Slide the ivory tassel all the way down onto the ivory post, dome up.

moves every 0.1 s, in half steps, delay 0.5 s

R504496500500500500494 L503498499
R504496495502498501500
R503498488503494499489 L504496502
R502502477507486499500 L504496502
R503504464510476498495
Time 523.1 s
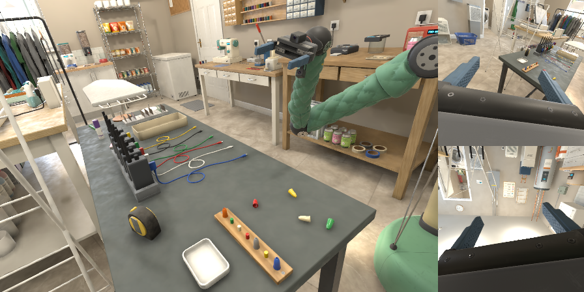C527 R537521417422507438561530427110e595619521 L603540257403507523523500597110e753616249

R506508454514470498500
R506512450517466497494
R505514447518466495500
R504518444518464495495
R506520443517464497500
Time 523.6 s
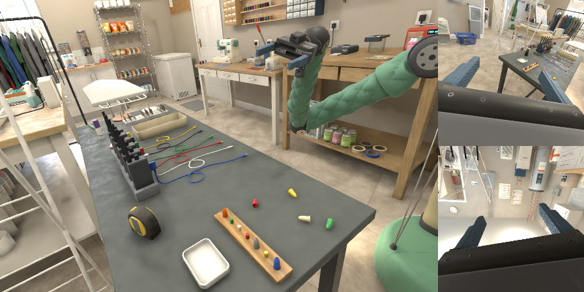C527 R537521413426510433566532432094e595617522 L603540257403507523524500597110e753616249

R505522445517464497494
R505526445517464497500
R505530445518464495495
R505532447518464495500
R505532447517464497494
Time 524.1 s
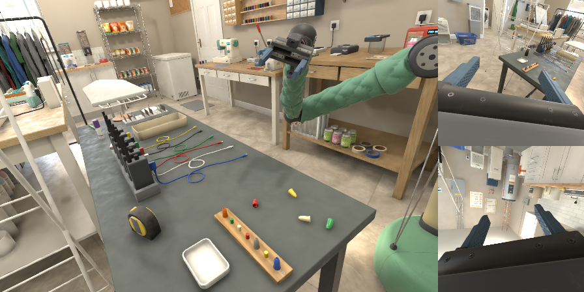C527 R537526400450524417584537460083e589606527 L603540257403507523523500597110e753616249

R506534450517464497500
R506538448518464495495
R506540450518464495500
R505542452517464497495
R505542452515466496500
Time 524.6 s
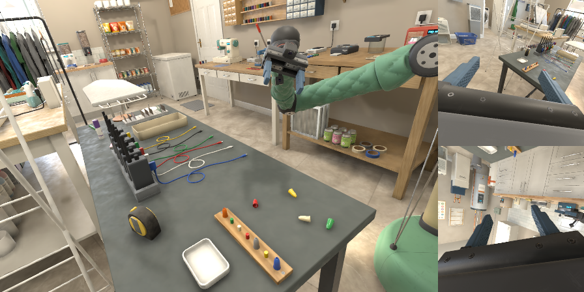C527 R537534385479539410593537494066e581591529 L603540257403507523523500597110e753616249

R505544452517466497494
R506546454517464497500
R505546456517464497495
R504550458518464495500
R505550460518464495494
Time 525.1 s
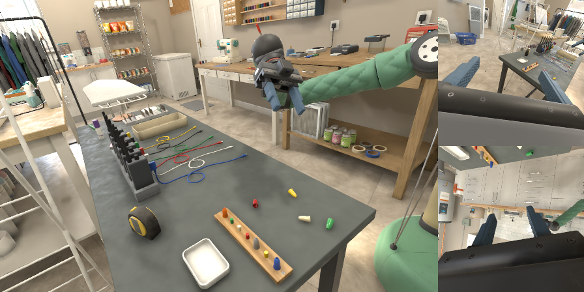C527 R538545372509552415590532529056e571582521 L603540257403507523524500597110e753616249

R504550462517466497500
R505550465517466497495
R504552469519466498500
R504552471517466497500
R504558471517466497500e483502422
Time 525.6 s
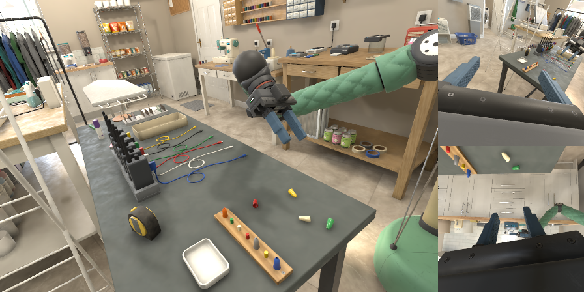C527 R538558361536563431577521560039e562588500 L603540257403507523523500597110e753616249

R504566471517466497500e480482438
R503568475514474498500e481470460
R502566481507486499500e489486475
R501552487
R502536492
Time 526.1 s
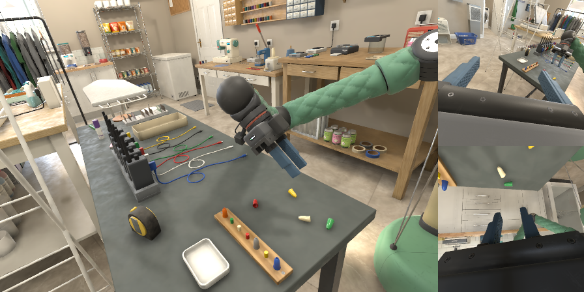C527 R539573352557570456555508583034e557591479 L603540257403507523524500597110e753616249

R502516496
hold
hold
hold
hold
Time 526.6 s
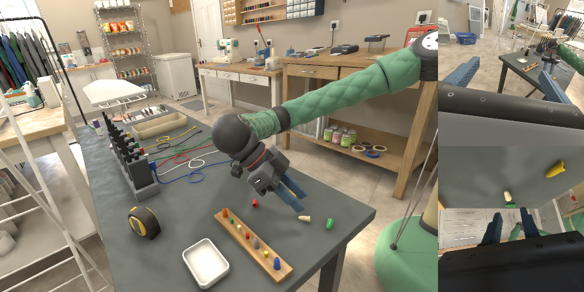C527 R539589346564571471541500591034e554588472 L603540257403507523524500597110e753616249

hold
R504494502
hold
R504494500
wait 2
R503502499502498501500
R504510500502498501496
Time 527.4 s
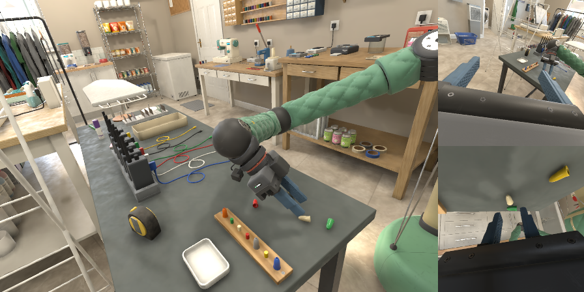C527 R539591346564572471541500591034e554589472 L603540257403507523524500597110e753616249

R507520499
R508526497500500500496
R508524497500500500495
R505518498499500502496
R504510500499500502496
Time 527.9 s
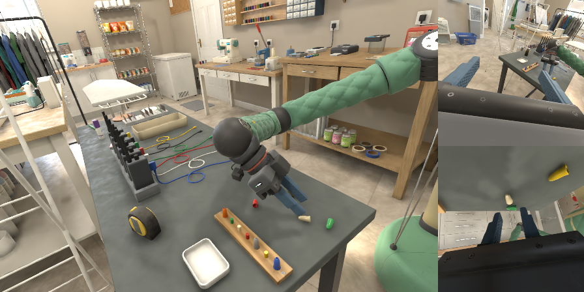C527 R539591346564572472541500591034e554589472 L603540257403507523524500597110e753616249

R504506500
hold
hold
R502496501500500500496
hold
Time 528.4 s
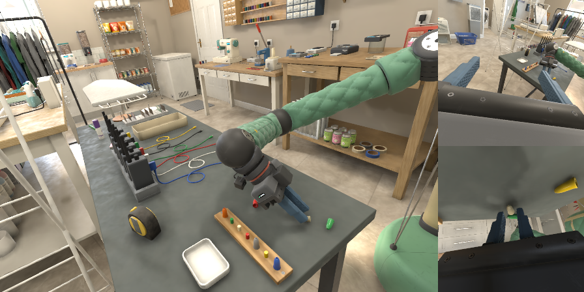C527 R540597346564572472540500592023e555591472 L603540257403507523524500597110e753616249

R502496501500500500496
hold
R503496499502500501497
hold
R503498499500500500497
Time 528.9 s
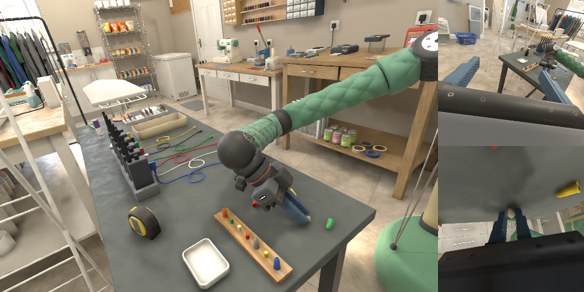C527 R540598346563572472540500592017e555591472 L603540257403507523524500597110e753616249

R502498501
R502496501
R502492501
R502486501
R504478502
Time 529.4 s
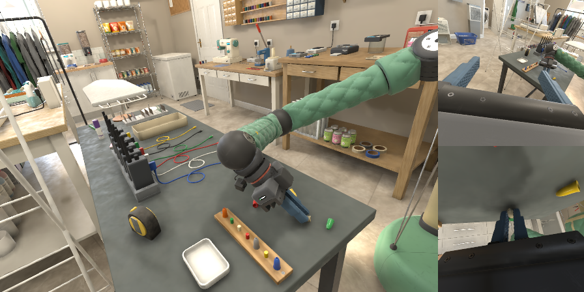C527 R540598345563572473540500592011e555591472 L603540257403507523524500597110e753616249

R504470500
R503470499
R503476499
R502484501
R502492501
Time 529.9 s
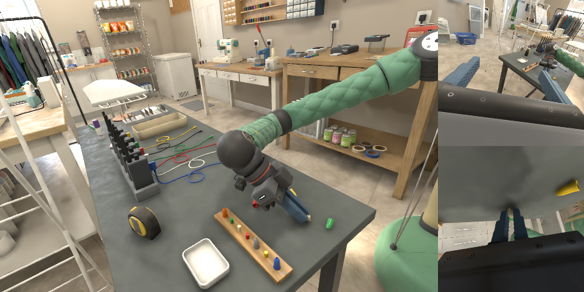C527 R540598346564572472540500592011e555591472 L603540257403507523524500597110e753616249

hold
hold
hold
R500494500500500504500
R498490499499498511500
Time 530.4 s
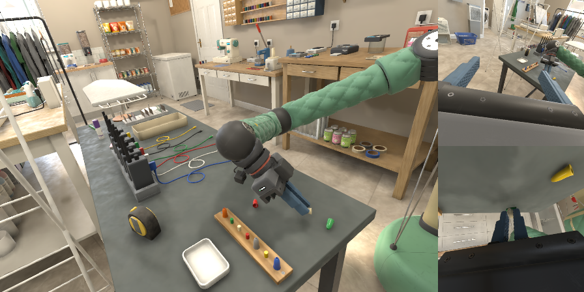C527 R540592346564572472540500592011e554589471 L603540257403507523524500597110e753616249

R494486499500492520500
R490484498501490527500
R484482497500488533500
R481482498500488538500
R479482497500486538500e483452494
R478484496500486538500e482446496
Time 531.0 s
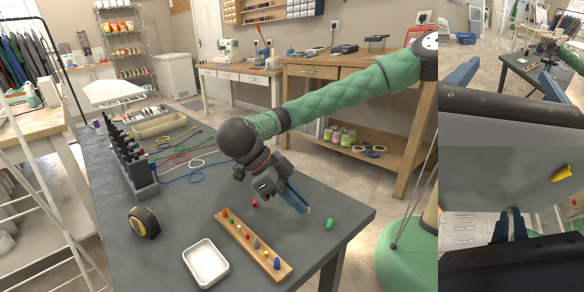C527 R540591345560575473539502592011e554588471 L603540257403507523524500597110e753616249

R472484498500486538500e486458496
R473486496498488537500
R473488496498488537500
R471488496499486539500
R471490496500486538500
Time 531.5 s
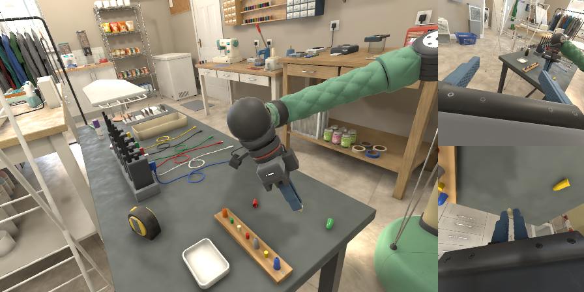C527 R535588345538590479526511596011e551581470 L603540257403507523524500597110e753616249

R469490495500486538500
R470492497500488538500
R470494497499488539500
R469494496499486539500
R469494496500486538500
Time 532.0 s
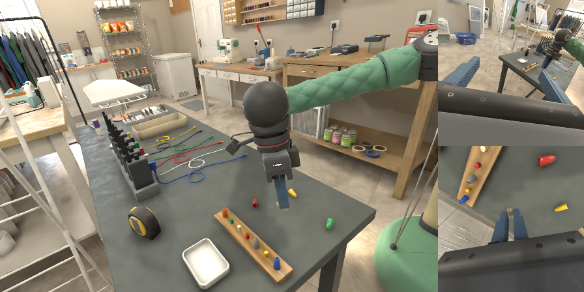C527 R527586344509598482509518598011e548572471 L603540257403507523524500597110e753616249

R470496497500486538500
R473500496498486537500
R473500496498488537500
R473502496500488538500
R475502497499486539500
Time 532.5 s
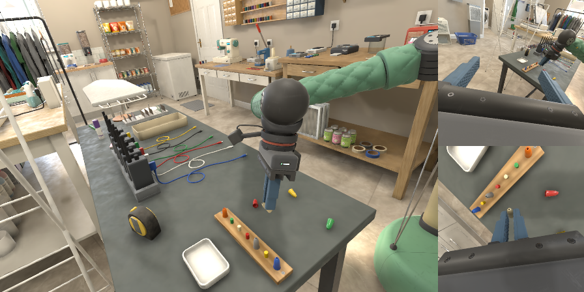C527 R518585343478596481492518598011e548569473 L603540257403507523524500597110e753616249

R478504496498486537500
R478504499498488537500
R478508499500488538500
R483510499500488533500
R486512498500490524500
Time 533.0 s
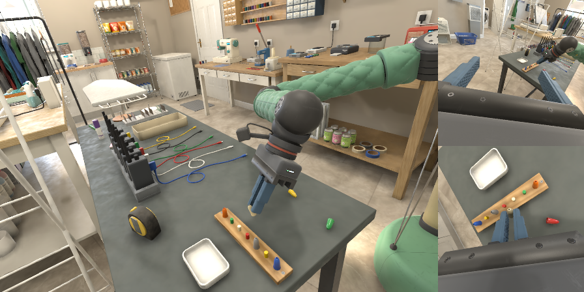C527 R510586342451584477475512596011e548567477 L603540257403507523524500597110e753616249

R490512498499494517500
R494510499499498511500
R500506500
hold
hold
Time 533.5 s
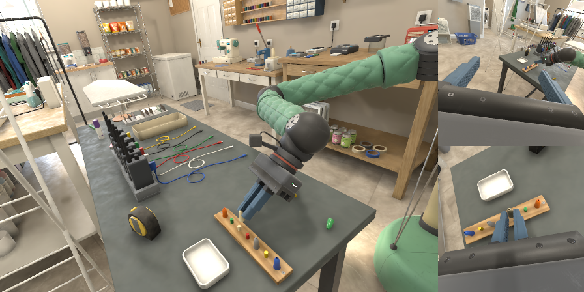C527 R505588341431565470462502593011e550569482 L603540257403507523524500597110e753616249

hold
R502500501
R503504499499500497500
R503506499
R503504499
R502506501
R502506501
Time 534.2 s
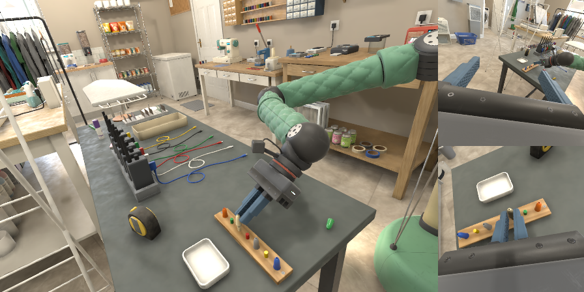C527 R503591341427561469461500592011e551570484 L603540257403507523524500597110e753616249

R502508501
R502508501
R503506499
R503504499
hold
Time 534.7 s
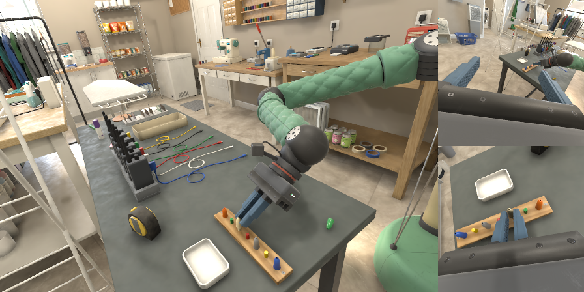C527 R503593341428562468460501592011e551571484 L603540257403507523524500597110e753616249

hold
R502498501500500500507
hold
hold
hold
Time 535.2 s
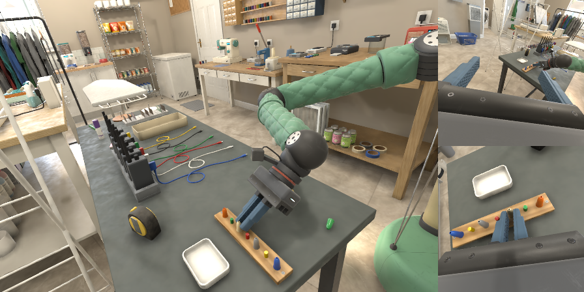C527 R503596341428562468461501592011e551572484 L603540257403507523524500597110e753616249

hold
R505490503
R509484504
R517470506
R523456508500500500540
R528438511500500500540
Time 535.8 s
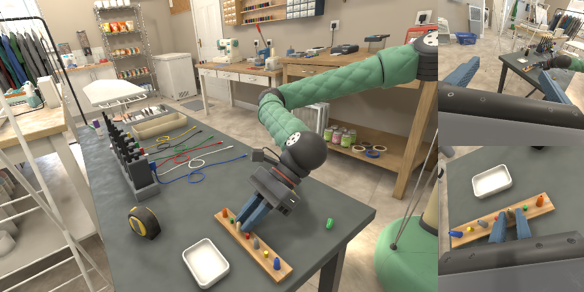C527 R503596341428562468461501592018e551572484 L603540257403507523524500597110e753616249

R532428512500500500537
R535422514
R532424512
R525438512
R516462508
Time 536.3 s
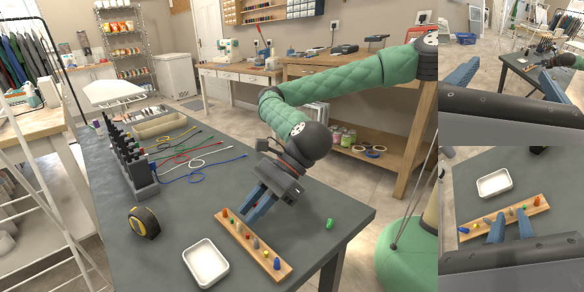C527 R506590342428562468461501592034e551570485 L603540257403507523524500597110e753616249

R509482504
hold
hold
hold
hold
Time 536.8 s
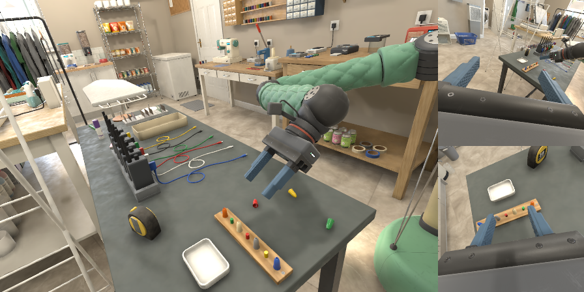C527 R514573345428562468460501592060e550564487 L603540257403507523524500597110e753616249

hold
hold
hold
hold
hold
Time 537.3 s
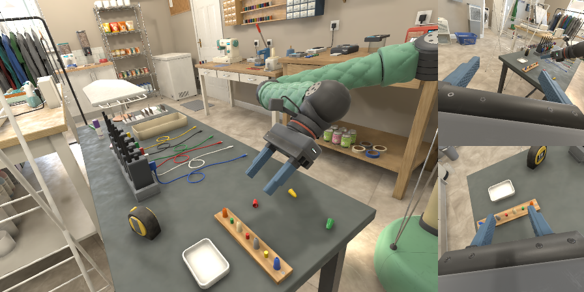C527 R514572346428562468461501592060e550563487 L603540257403507523524500597110e753616249

hold
hold
hold
hold
hold
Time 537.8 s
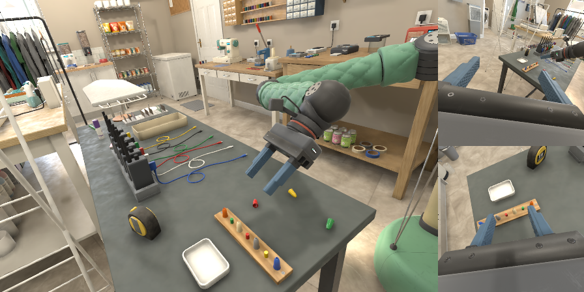C527 R514572346428562468461501592060e550563487 L603540257403507523524500597110e753616249

done
